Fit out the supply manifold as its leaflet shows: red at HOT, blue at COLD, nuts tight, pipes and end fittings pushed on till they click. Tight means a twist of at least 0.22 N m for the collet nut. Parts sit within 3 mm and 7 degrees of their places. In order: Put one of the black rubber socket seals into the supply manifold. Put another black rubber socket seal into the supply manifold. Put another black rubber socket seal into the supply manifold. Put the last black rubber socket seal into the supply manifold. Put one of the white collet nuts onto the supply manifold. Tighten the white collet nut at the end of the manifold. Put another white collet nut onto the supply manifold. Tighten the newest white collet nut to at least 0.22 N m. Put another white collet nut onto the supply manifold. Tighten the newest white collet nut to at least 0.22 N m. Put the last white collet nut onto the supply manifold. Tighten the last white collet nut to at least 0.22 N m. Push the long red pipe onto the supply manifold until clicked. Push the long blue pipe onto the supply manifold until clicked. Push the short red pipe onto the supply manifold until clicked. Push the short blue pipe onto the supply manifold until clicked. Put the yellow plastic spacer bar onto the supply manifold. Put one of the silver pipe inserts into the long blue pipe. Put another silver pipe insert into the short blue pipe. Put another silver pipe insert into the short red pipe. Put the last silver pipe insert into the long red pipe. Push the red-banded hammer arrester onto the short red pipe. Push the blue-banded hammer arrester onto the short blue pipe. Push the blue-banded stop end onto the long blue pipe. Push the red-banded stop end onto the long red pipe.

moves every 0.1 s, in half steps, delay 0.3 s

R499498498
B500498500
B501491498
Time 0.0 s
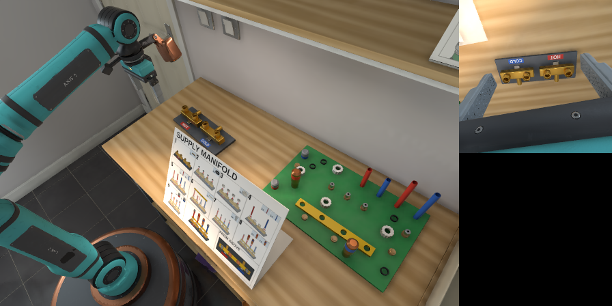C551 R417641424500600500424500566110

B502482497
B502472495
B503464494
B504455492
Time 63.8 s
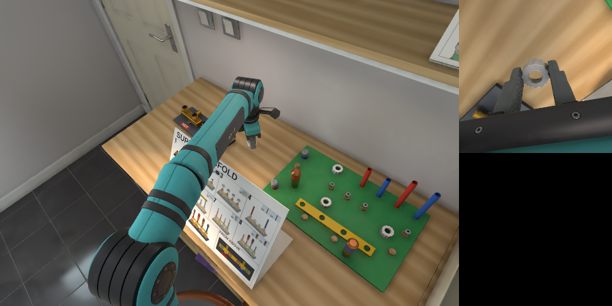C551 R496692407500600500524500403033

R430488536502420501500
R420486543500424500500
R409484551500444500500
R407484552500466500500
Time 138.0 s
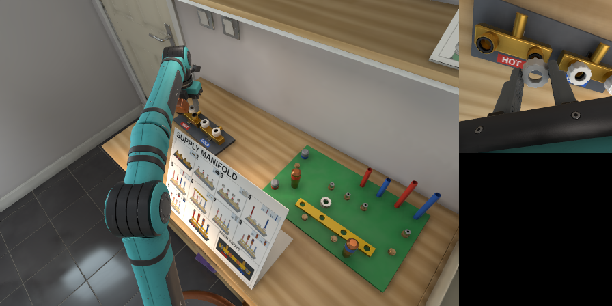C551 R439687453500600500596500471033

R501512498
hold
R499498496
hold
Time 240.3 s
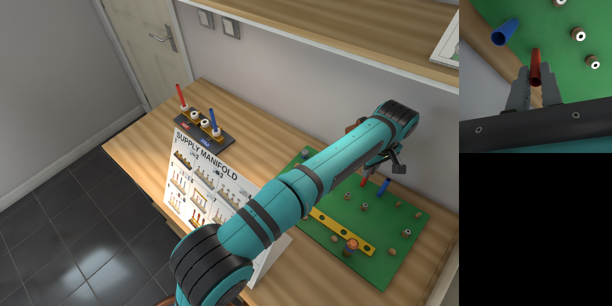C551 R586692366500600500408500461014

R496428498
R493426501
R478440510500502500500
R457458525
R428474542500504500500
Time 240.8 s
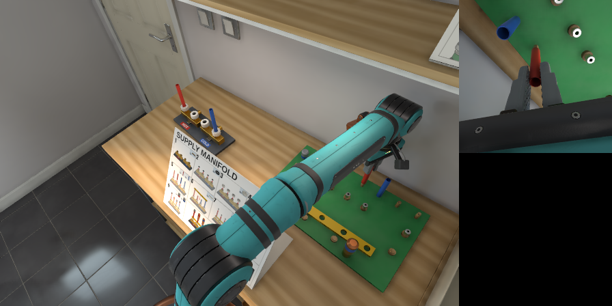C551 R586685366500600500408500461014

R404480556500506500500
R389484561500508500500
R384486564499510502500
R385490566499512502500
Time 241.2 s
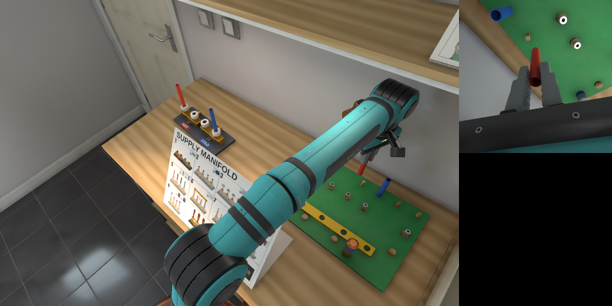C551 R580677370500600500407500462014

R386488567501514503500
R385490565502516501500
R385490565502516501500
R386490565502516501500
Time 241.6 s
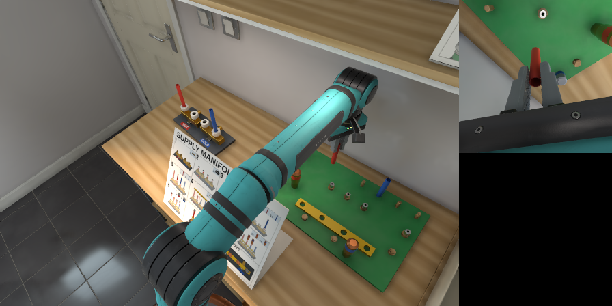C551 R561675382500600499405500468014

R386488566502514500500
R387488564502514500500
R385490564500514500500
R386490564500516502500
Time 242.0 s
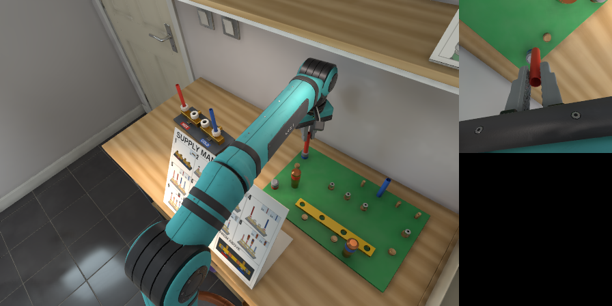C551 R540674394500600500403500477014

R386490564500516502500
R388490565502516502500
R386490564502514500500
R386488564502514500500
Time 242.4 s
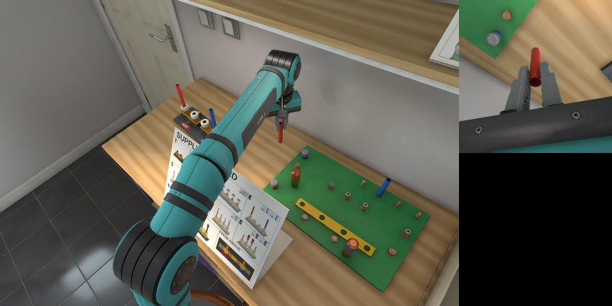C551 R520672406501600500401501486014

R386488563500514500500
R387488563500514502500
R389490564500514502500
R388490564502514502500
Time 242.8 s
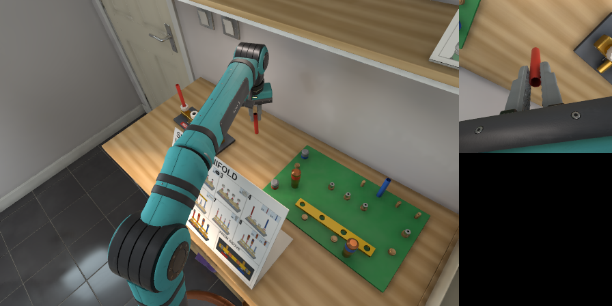C551 R500671418501600500400501495014

R387490564502514502500
R387490563502512500500
R386490563500510500500
R385490564
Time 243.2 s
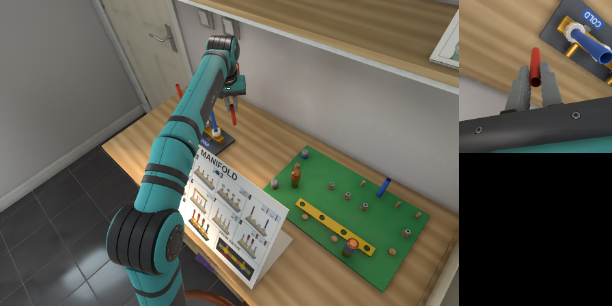C551 R480669429500600500400500504014

R388492563500504502500
R394496560
R403498553
R426504541
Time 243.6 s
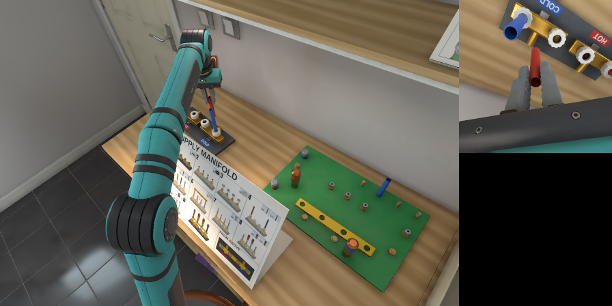C551 R459668441501600500401501511014

R453506526
R477504511
hold
hold
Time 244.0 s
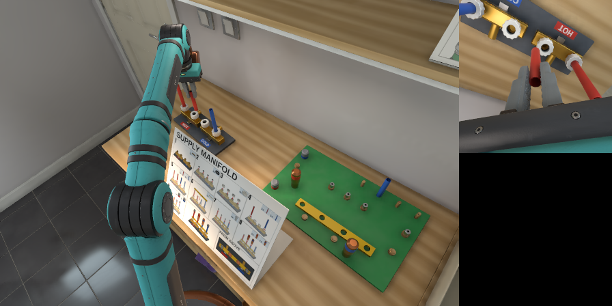C551 R441668452500600500401500511014

hold
hold
hold
hold
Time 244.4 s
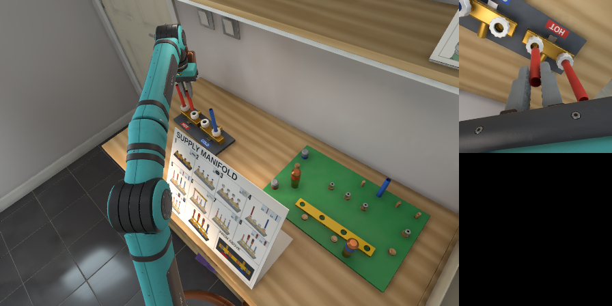C551 R439669453500600500401500512014

R502496496
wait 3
R500508496502500500500
R499518494504500498500
R499522494
R499518494
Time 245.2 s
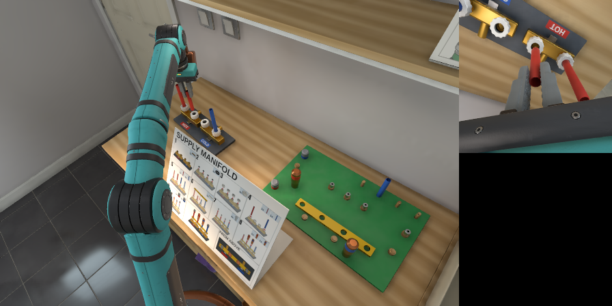C551 R439669453500600500401500512014

hold
R500504498
hold
hold
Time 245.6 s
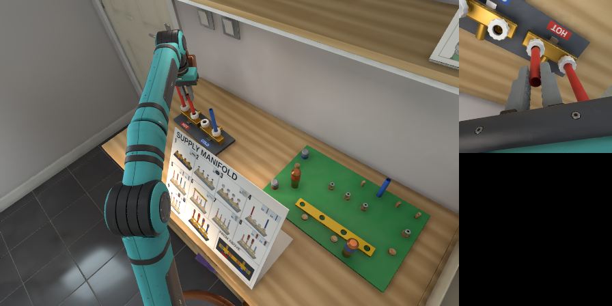C551 R439673453501600501401501512014

R500504498
R500512498
R500522498
R500528496
R502530496
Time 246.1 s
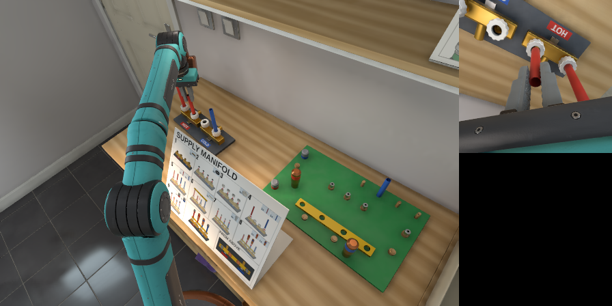C551 R439674453501600501401501512014

R502530496
R502524498
R500518498
R500512498
